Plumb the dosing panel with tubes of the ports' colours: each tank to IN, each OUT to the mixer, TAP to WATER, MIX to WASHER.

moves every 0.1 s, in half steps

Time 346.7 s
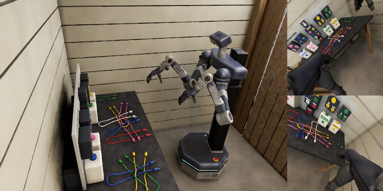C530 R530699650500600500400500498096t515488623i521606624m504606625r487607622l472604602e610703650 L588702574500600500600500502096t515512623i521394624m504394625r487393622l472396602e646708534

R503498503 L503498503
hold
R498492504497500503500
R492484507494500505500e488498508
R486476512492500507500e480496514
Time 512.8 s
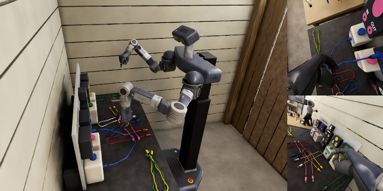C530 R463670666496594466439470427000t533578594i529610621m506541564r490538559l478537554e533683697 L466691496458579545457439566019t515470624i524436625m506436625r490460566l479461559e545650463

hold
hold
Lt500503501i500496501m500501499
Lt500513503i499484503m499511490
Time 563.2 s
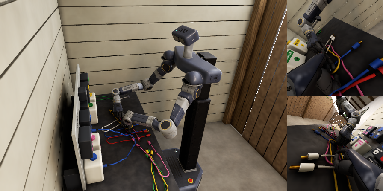C530 R459756586507595470523469408000t533578594i528610621m506540564r490538559l478537554e514710657 L476753550500600500527500404008t517470607i518437608m506457574r490460566l479461559e539687476

Lt500495500i500504500
Rt500499501 L502504499i500505500
hold
Lt500497500i501505500
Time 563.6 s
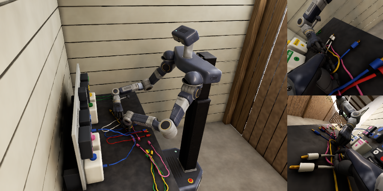C530 R459756586507595470523469408000t533578594i528610621m506540564r490538559l478537554e514710657 L476754550500600500527500404003t517466607i518440608m506457574r490460566l479461560e539688477

Li501505500
Rt500500502 L502502499i501506499
Lt500498499i500506499
Lt500497499i500506499
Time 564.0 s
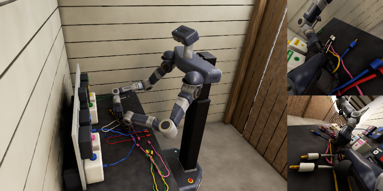C530 R459756586507595470523469408000t533578595i528610621m506540564r490538559l478537554e514710657 L476754551500600500528500404000t517464607i519445608m506457574r490460566l479461560e539688477

Lt500497499
Lt500497500i501505499
Rt500499500 Lt500496500i500501500
Lt500495500
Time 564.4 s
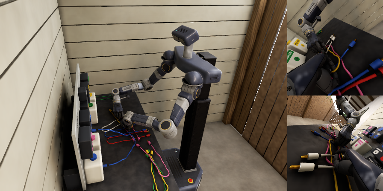C530 R459756586507595470523469408000t533578595i528610621m506540564r490538559l478537554e514710657 L476754551500600500528500404000t517462607i519447609m506457574r490460566l479461560e540688477

Lt500499499i500502499
Rt499500500 Lt501497497i501505497m500500498r500500499l500500499
Lt501496497i501506497m500500497r500500497l500500497
Lm500500497l501500497
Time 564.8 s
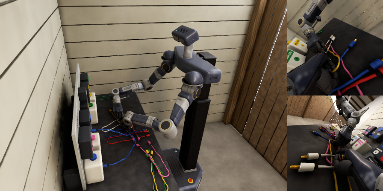C530 R459756586507595470523469408000t532578595i528610621m506540564r490538559l478537554e514710657 L476754551500600500528501404000t517462606i519447608m506457573r490460565l479461558e540688477

Lm500500497r500500497
Rt500499500 Lm500500497r500500497l501499498
Lm500500497l500500498
Lm500500497r500500497l500500498
Lm500500497l500500498
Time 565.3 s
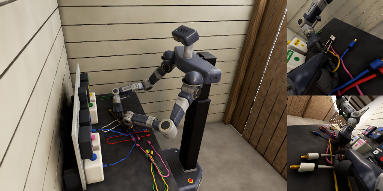C530 R459756586507595470523469408000t532578594i528610621m506540564r490538559l478537554e514710657 L476754551500600500528501404000t517462606i519447608m507456568r490460561l479461555e540688477

Lt501495497i501506497m500500497r500499498l500499498
R499498498501496502500 Lt501492496i502509495
R496498495501490502500t501500500 Lt501490495i502510494m500499498r500499498l500499499
R492498491503484500500 L502500496m500499498l500499499
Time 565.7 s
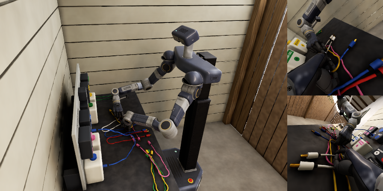C530 R459755586507595470525469408000t532578594i528610621m506540564r490538559l478537554e512709657 L476754551500600500528500404000t517462606i519447608m507456566r490459559l479460553e540688477

R491498489504480502500 L503498497m500499498r499499498l500499498
R490496488505480503500 L502494499
R491494487504480502500 L503490500
R491496487504480502500t499500501 L503484500m500500499r500498499
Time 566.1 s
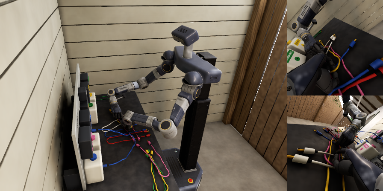C530 R456755583511596475540473413000t533578594i528610621m506540564r490538559l478537554e504703652 L476753550500600500528500404000t518462606i520447607m507455563r490459557l478458551e539687476

R492496488504480502500 L504480499
R495496491504484502500 L505478496
R495496494504488502500 L505478493
L510478487
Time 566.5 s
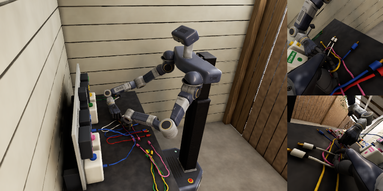C530 R455755581513597479550475417000t533578595i528610621m506540564r490538559l478537554e497698646 L477749550500600500528500404000t518462606i520447607m507455563r490457556l478458551e540686475

L514480480
L518486472e518490482
L518490469
L517492467
